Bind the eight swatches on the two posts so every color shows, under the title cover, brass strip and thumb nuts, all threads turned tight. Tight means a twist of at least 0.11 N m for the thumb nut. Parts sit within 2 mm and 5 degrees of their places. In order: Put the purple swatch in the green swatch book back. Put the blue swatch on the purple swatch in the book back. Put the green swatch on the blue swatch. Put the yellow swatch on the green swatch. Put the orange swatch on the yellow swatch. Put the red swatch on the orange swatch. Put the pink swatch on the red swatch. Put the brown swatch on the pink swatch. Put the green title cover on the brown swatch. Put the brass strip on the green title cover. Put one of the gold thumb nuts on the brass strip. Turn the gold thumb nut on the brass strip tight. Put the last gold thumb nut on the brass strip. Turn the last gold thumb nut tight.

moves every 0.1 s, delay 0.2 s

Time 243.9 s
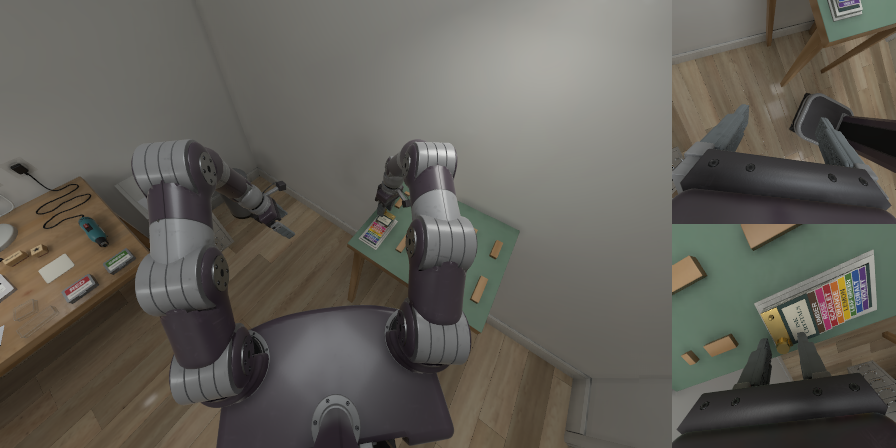C556 R550680389500600500430500429038e547576337 L458667362543590508538490408094e440559315

R501489499500467500500
R504481501500487499500
R517482505501491496500
R531488510503488493500
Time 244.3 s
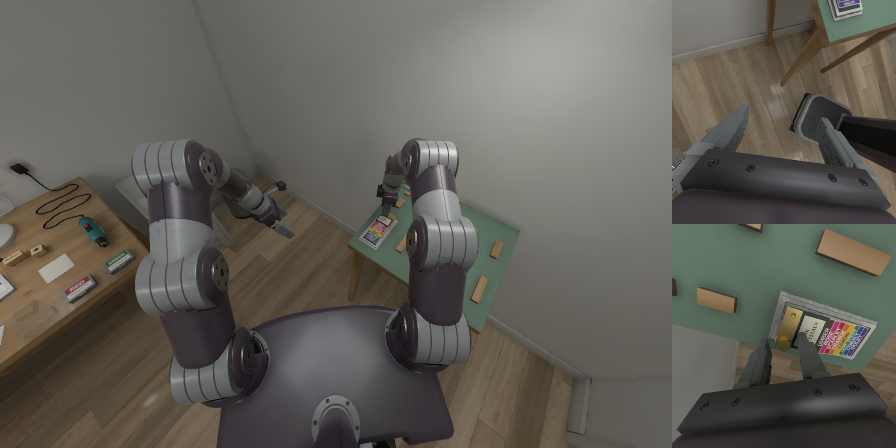C556 R550678389500600500481500402038e547575337 L458667362543590508538490408094e440559314

R536495512504485492500
R535499512504485491500
R532501511503484491500
R530502510503484491500
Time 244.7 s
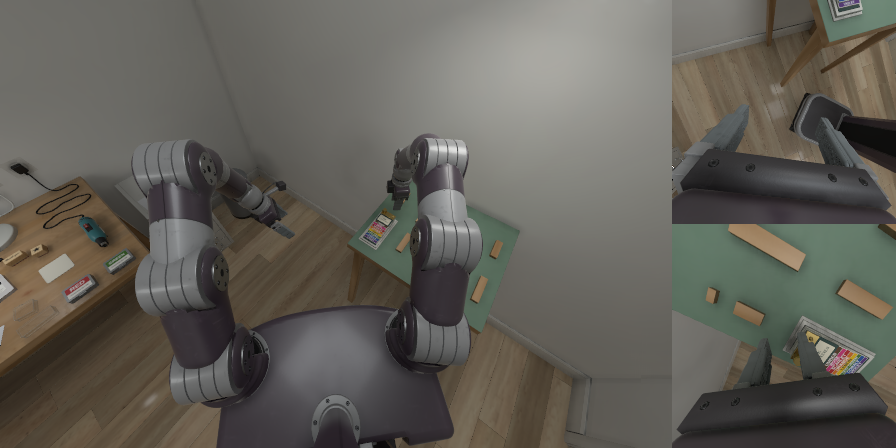C556 R563673394509599505501505400038e550573336 L458666362543590508538490408094e440559315

R529502510504484490500
R528502510504484490500
R527502510504484491500
R526502510504484491500
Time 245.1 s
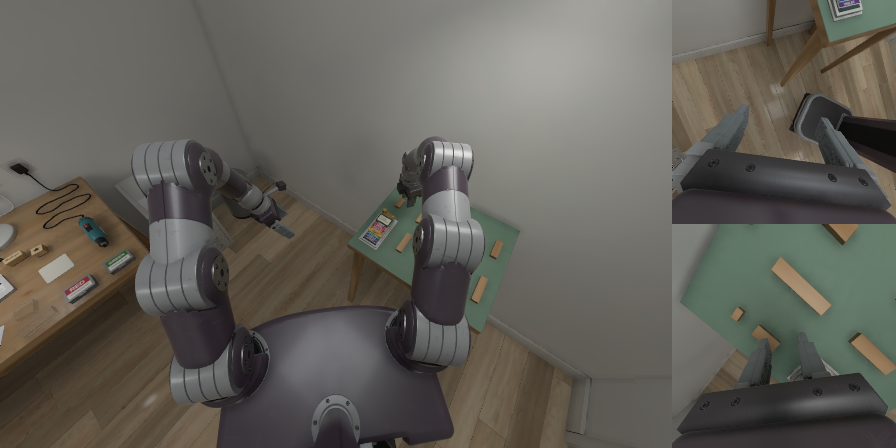C556 R576674398520597513526508404038e554575336 L458667362543590508538490408094e440559315

R527502510504484491500
R527502510504484491500
R528502511505484491500
R529502511505484491500
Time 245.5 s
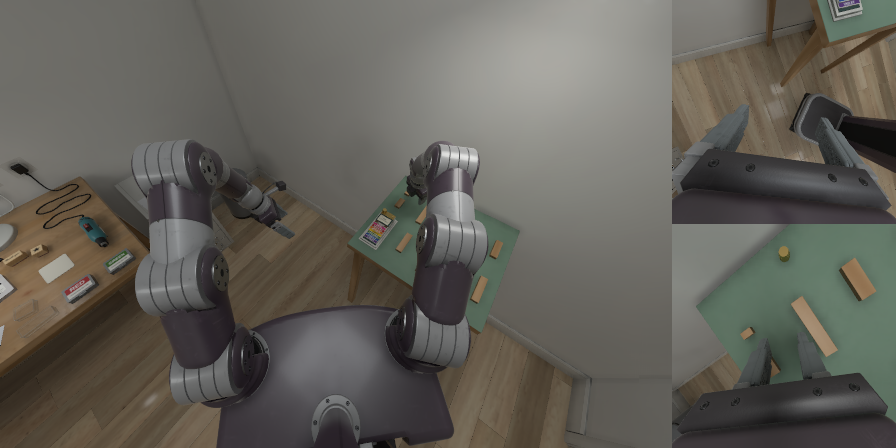C556 R587675403528593523548507413038e558577337 L458666362543590508538490408094e440559315

R530502511504484491500
R531502512504484491500
R534502514504485491500
R535503513504487492500
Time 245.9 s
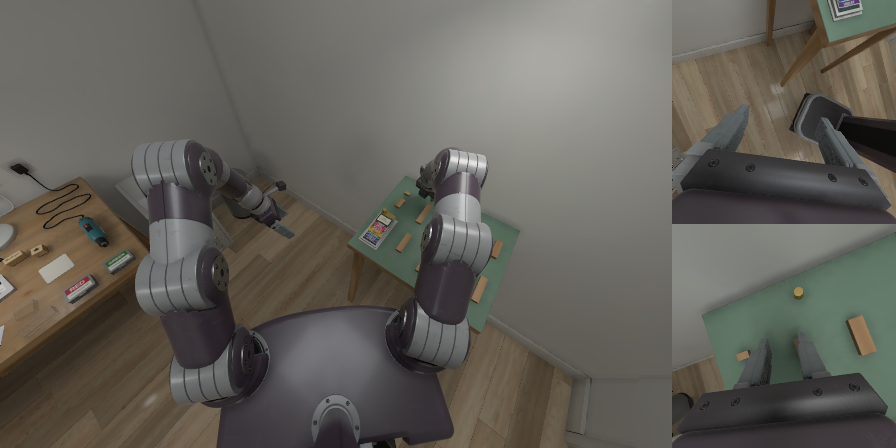C556 R598676407532588534566505425038e564580336 L458666362543590508538490408094e440559315

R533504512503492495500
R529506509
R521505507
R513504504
